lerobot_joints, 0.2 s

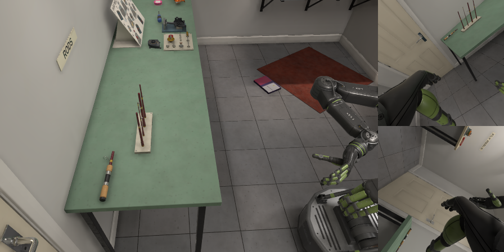R joints 90 22 -96 130 6 -75 8, 468 52 920, 98 -9 -20, 9 100 -2, 96, tips 15 -12 123, 21 106 124, 4 106 125, -13 107 122, -28 104 102. L joints 120 53 -78 95 86 -97 41, 486 269 1080, 0 0 -100, -100 0 0, 96, tips 15 12 123, 21 -106 124, 4 -106 125, -13 -107 122, -28 -104 102. Torso joints 242. Base. Camera 976 591 1741, -3 -68 -73, -100 3 1
{"right_j1.pos": 90.5, "right_j2.pos": 22.1, "right_j3.pos": -95.6, "right_j4.pos": 130.0, "right_j5.pos": 5.8, "right_j6.pos": -75.0, "right_j7.pos": 8.4, "right_grip.pos": 100, "right_thumb_x.pos": 15.0, "right_thumb_y.pos": -12.1, "right_thumb_z.pos": 123.1, "right_index_x.pos": 21.1, "right_index_y.pos": 105.7, "right_index_z.pos": 124.2, "right_middle_x.pos": 4.0, "right_middle_y.pos": 106.3, "right_middle_z.pos": 125.3, "right_ring_x.pos": -12.5, "right_ring_y.pos": 106.7, "right_ring_z.pos": 121.6, "right_little_x.pos": -28.1, "right_little_y.pos": 104.4, "right_little_z.pos": 102.2, "left_j1.pos": 120.2, "left_j2.pos": 52.7, "left_j3.pos": -77.6, "left_j4.pos": 94.7, "left_j5.pos": 86.5, "left_j6.pos": -97.3, "left_j7.pos": 41.4, "left_grip.pos": 100, "left_thumb_x.pos": 15.1, "left_thumb_y.pos": 12.0, "left_thumb_z.pos": 123.1, "left_index_x.pos": 21.1, "left_index_y.pos": -105.7, "left_index_z.pos": 124.2, "left_middle_x.pos": 4.0, "left_middle_y.pos": -106.2, "left_middle_z.pos": 125.3, "left_ring_x.pos": -12.5, "left_ring_y.pos": -106.9, "left_ring_z.pos": 121.5, "left_little_x.pos": -28.1, "left_little_y.pos": -104.4, "left_little_z.pos": 102.2, "t1.pos": 241.8, "forward.pos": 0.0, "left.pos": 0.0, "turn_left.pos": 0.0}

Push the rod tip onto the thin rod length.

{"right_j1.pos": 91.3, "right_j2.pos": 21.3, "right_j3.pos": -95.5, "right_j4.pos": 130.4, "right_j5.pos": 8.8, "right_j6.pos": -78.1, "right_j7.pos": 11.0, "right_grip.pos": 100, "right_thumb_x.pos": 14.9, "right_thumb_y.pos": -12.0, "right_thumb_z.pos": 123.1, "right_index_x.pos": 21.1, "right_index_y.pos": 105.6, "right_index_z.pos": 124.2, "right_middle_x.pos": 3.9, "right_middle_y.pos": 106.3, "right_middle_z.pos": 125.3, "right_ring_x.pos": -12.6, "right_ring_y.pos": 106.7, "right_ring_z.pos": 121.6, "right_little_x.pos": -28.2, "right_little_y.pos": 104.3, "right_little_z.pos": 102.2, "left_j1.pos": 120.8, "left_j2.pos": 52.3, "left_j3.pos": -77.8, "left_j4.pos": 93.9, "left_j5.pos": 86.7, "left_j6.pos": -97.6, "left_j7.pos": 41.0, "left_grip.pos": 100, "left_thumb_x.pos": 15.1, "left_thumb_y.pos": 12.0, "left_thumb_z.pos": 123.1, "left_index_x.pos": 21.1, "left_index_y.pos": -105.7, "left_index_z.pos": 124.2, "left_middle_x.pos": 4.0, "left_middle_y.pos": -106.2, "left_middle_z.pos": 125.3, "left_ring_x.pos": -12.5, "left_ring_y.pos": -106.9, "left_ring_z.pos": 121.5, "left_little_x.pos": -28.1, "left_little_y.pos": -104.4, "left_little_z.pos": 102.2, "t1.pos": 236.7, "forward.pos": 0.0, "left.pos": 0.0, "turn_left.pos": 0.0}
